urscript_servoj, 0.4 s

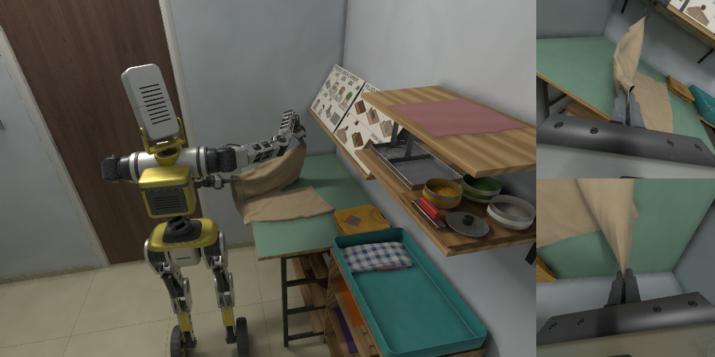R joints 72 55 -51 44 45 -86 57, 518 -637 1035, 10 -39 -92, 96 27 0, 3. L joints 56 7 -101 83 -50 -10 -57, 390 -227 919, 26 -94 -24, -92 -31 24, 3. Torso joints 480. Base. Camera -1072 -308 1826, 85 -6 -53, -10 -99 -5
servoj([1.2553, 0.9637, -0.8843, 0.7729, 0.7883, -1.5082, 0.9971]) # right
rq_move(248) # right
servoj([0.9720, 0.1167, -1.7617, 1.4450, -0.8721, -0.1773, -0.9873]) # left
rq_move(247) # left
set_torso([0.480])
set_base([0.000, 0.000, 0.0000])

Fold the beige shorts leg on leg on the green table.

servoj([1.2651, 0.9402, -0.8895, 0.7427, 0.7750, -1.4941, 0.9960]) # right
rq_move(243) # right
servoj([0.9621, 0.1195, -1.7456, 1.4306, -0.8790, -0.1581, -0.9797]) # left
rq_move(244) # left
